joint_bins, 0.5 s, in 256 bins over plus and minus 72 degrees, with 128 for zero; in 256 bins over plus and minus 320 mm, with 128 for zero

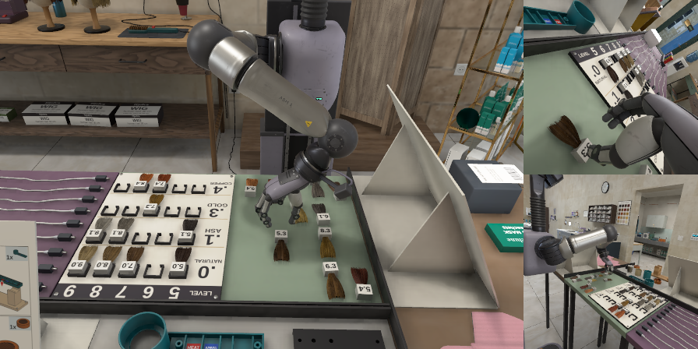R joints 115 18 56 95 -83 -97 154, 483 -86 930, 0 1 -100, 7 -100 -1, 34, tips 13 16 105, 19 62 105, 5 62 105, -8 34 55. Torso joints 751. Base. Camera 1037 -125 1433, -82 0 -58, -1 100 1

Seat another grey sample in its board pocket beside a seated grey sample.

128 128 128 128 128 128 128 107 128 128 128 128 128 128 128 128 128 128 128 128 128 112 151 128
